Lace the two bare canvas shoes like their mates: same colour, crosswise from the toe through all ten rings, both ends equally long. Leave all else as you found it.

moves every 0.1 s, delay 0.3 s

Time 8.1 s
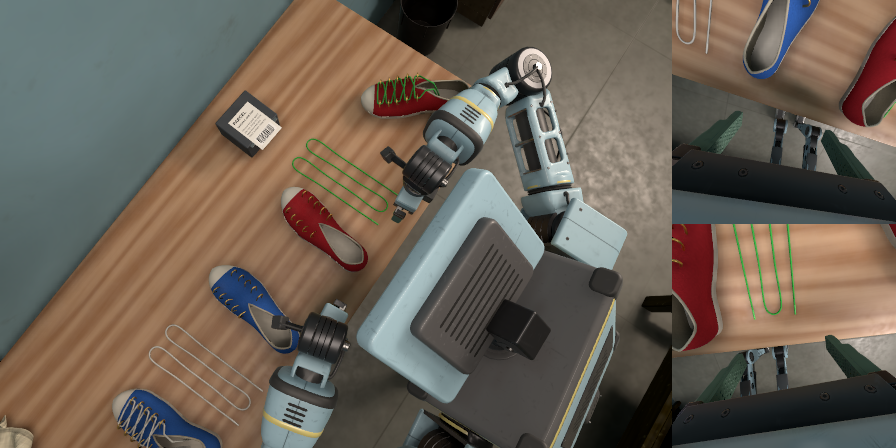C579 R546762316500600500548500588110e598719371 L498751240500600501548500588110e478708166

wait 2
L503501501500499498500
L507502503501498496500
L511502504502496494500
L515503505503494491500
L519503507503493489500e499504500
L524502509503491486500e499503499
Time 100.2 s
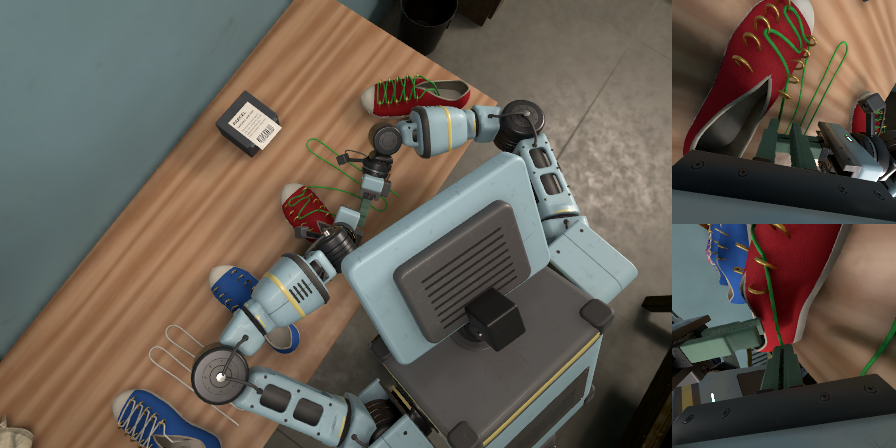C579 R519777303477549416510587549003e608748355 L509771305509588546533454582017e451711224

L500500500
L500502500500500500497
L499507501500499501500
L499510501501498501500
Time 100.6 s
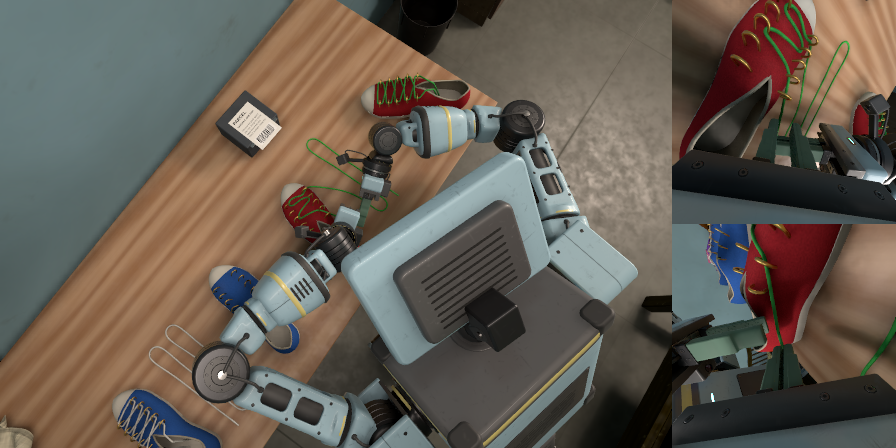C579 R519777303477549416510587549003e608748355 L509772305509588546533454582017e452710225

L499510502
L499507501500499500500
hold
L500501500
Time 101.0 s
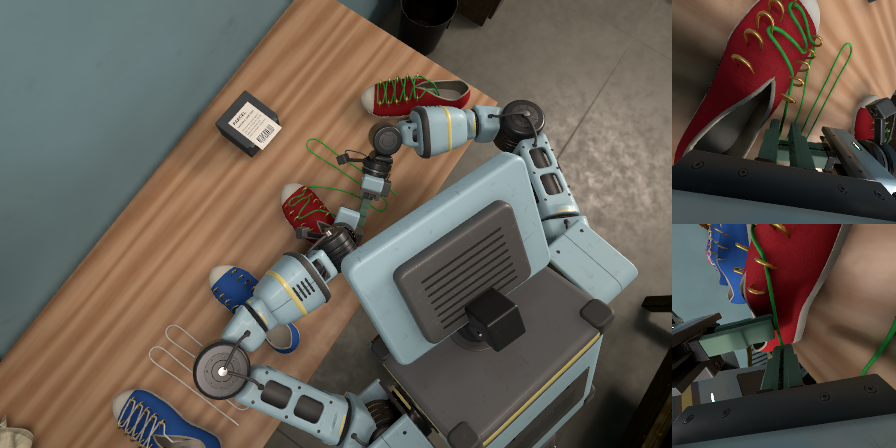C579 R519777303477549416510587549003e608748355 L509775306507588547532453582014e452711225

L500500500500500500486
hold
hold
hold
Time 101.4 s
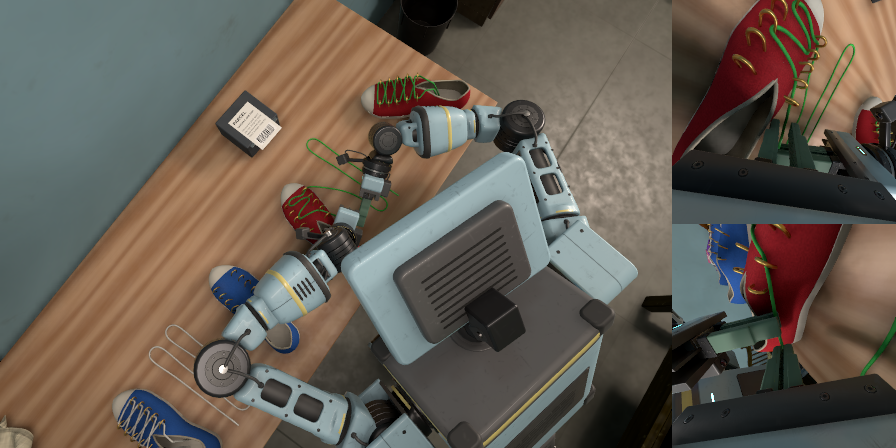C579 R519777303477549416510587549003e608748355 L508776306507588547531453583014e452712226

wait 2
R500500500500501500510
R500500500500501500507
R500500500500500500500
hold
R501498503
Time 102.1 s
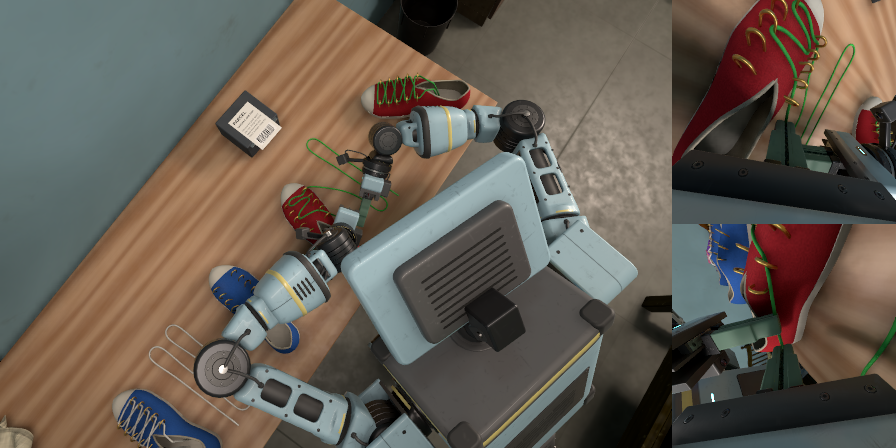C579 R519777302476549416510587549008e608748355 L508776306507588547531453583002e452712226

R503495509
R501493514501499502500 L498497501
R495494515504496505500 L495490503501498498500
R488496513506493509503 L488481505503496495500
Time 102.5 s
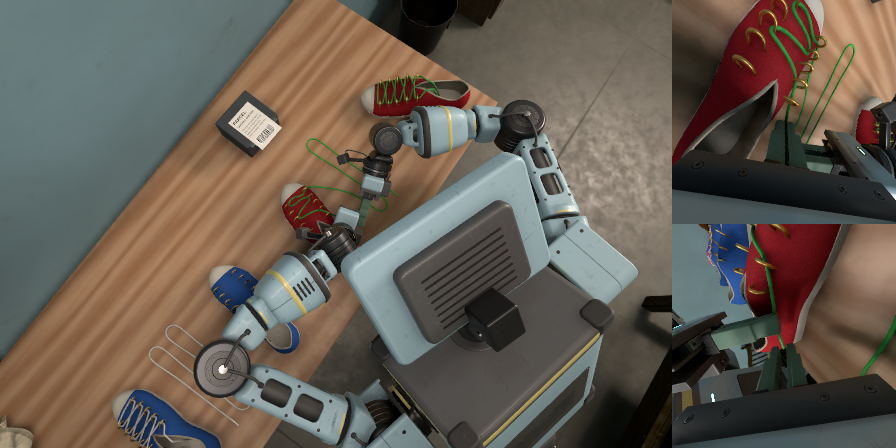C579 R519776303476549416510587549009e608748355 L508776306507588547531453583002e452712226

R484498510508492511500 L480474506504494491500
R482500509509492512500 L477476503505493489500
R481500509509492513500e482496496 L478487498505493490500
R481500509508492513500e482495496 L483496496504495492500
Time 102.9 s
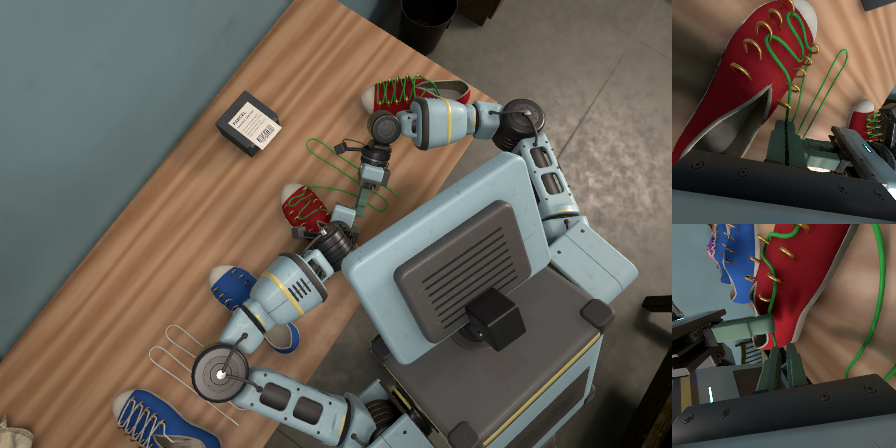C579 R517774309477552418500585553012e606747355 L506772307508587549527451583002e451712223

R482500509508491513500 L489499497503497495500
R482500509509491513500 L494500498501498497500
R482500509509492512500 L498500499500499499500
R482500509509492512500
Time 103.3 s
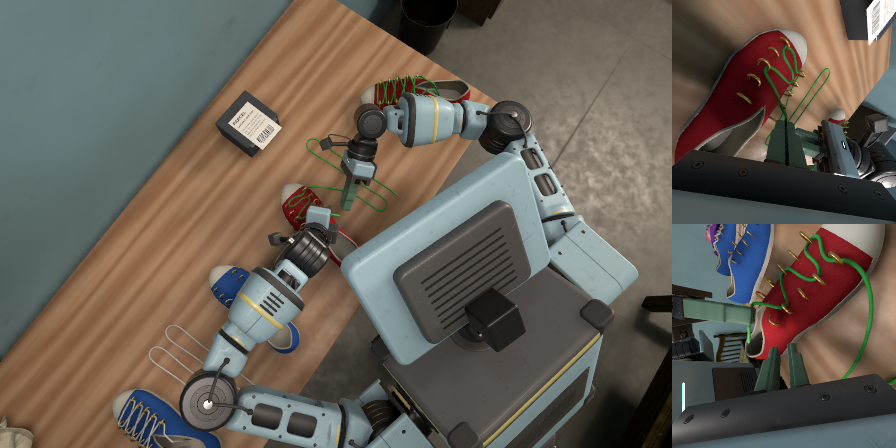C579 R509774313477558422477575562012e598746353 L497765307516581556511442581002e446715212

R482500509509492513500
R484500508508493511500
R486500506506494509500
R489500505504496507500
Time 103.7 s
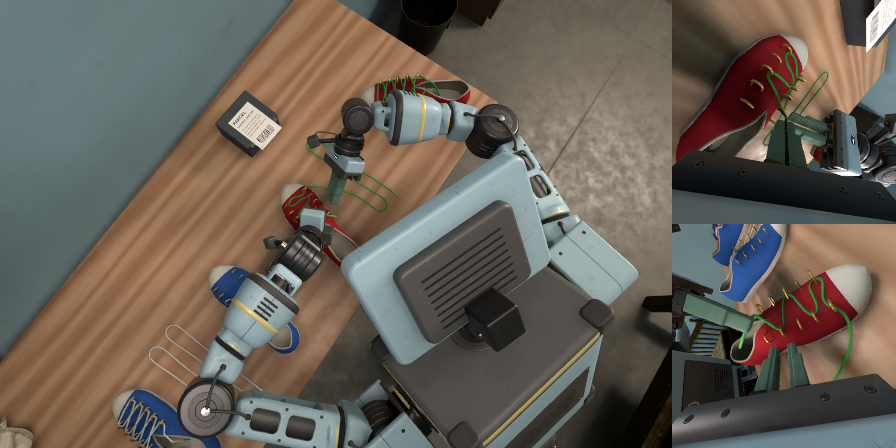C579 R501774318476563426455560566012e590745350 L495765307517580557508441580002e446716209

R493500503503497505500
R497500502
R499500500501500501500
hold
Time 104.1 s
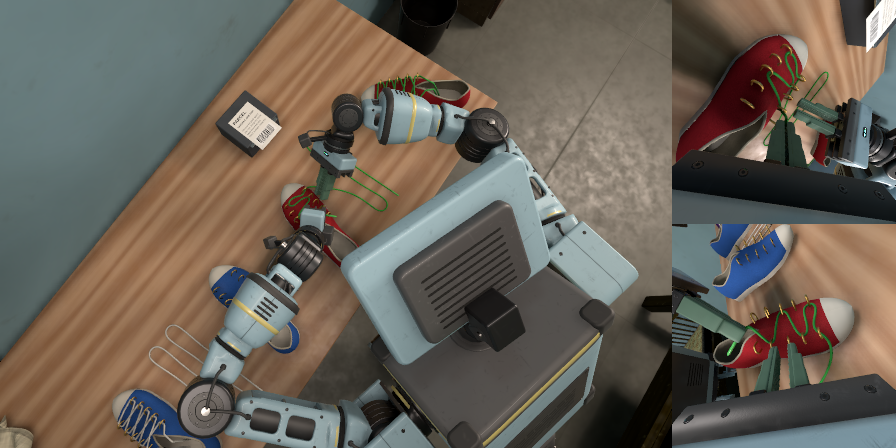C579 R495773321473566430441546566012e585744348 L495765307517580557508441580002e446716210

hold
hold
R498503500500499500500
R497505499500498500500
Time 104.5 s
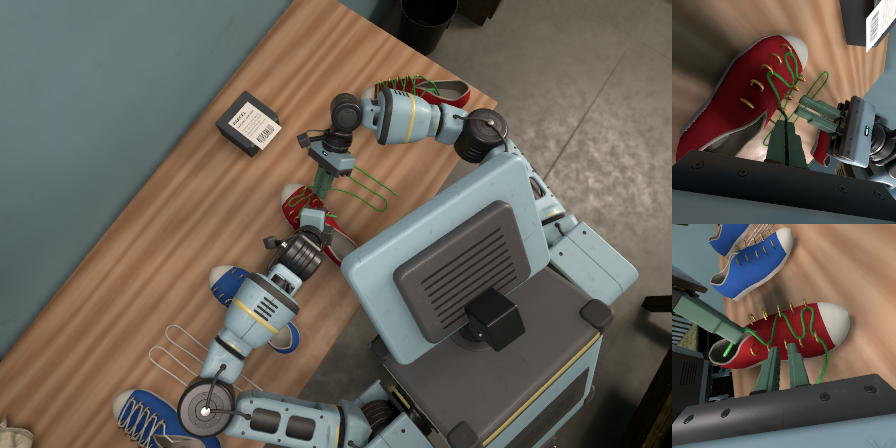C579 R494773321473567431439543566012e584744348 L495765307517580557508441580002e446716210

R497506496
R497507494
R498506494
R498504495e498497500
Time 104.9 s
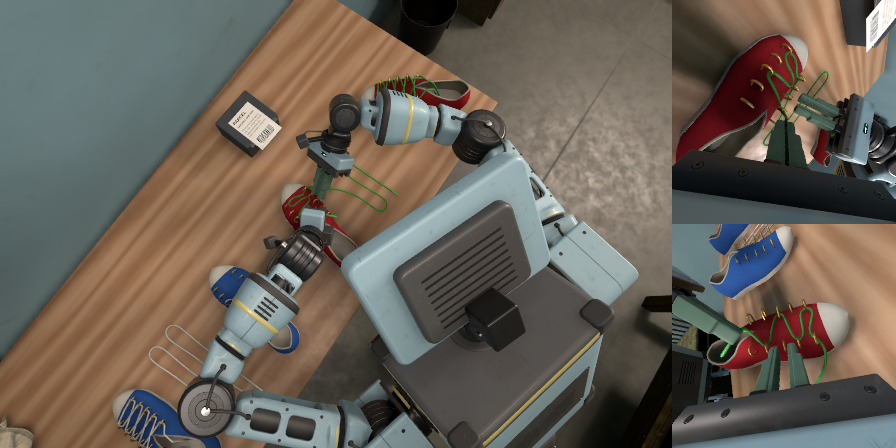C579 R493774321473567431438543566012e583745347 L495765307517580557508441580002e446716210

Re499497500
hold
hold
R500500500500500500488
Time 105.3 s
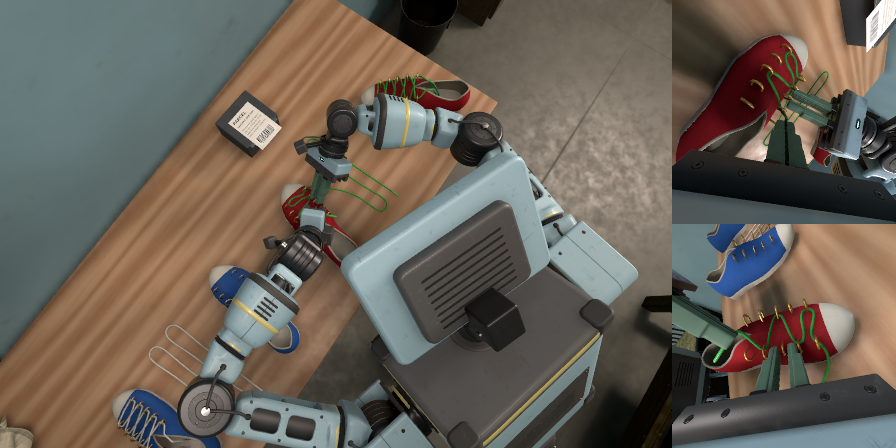C579 R492777319474567430437543565012e582745346 L495765307517580557508441580002e446716210

hold
hold
hold
L499500499
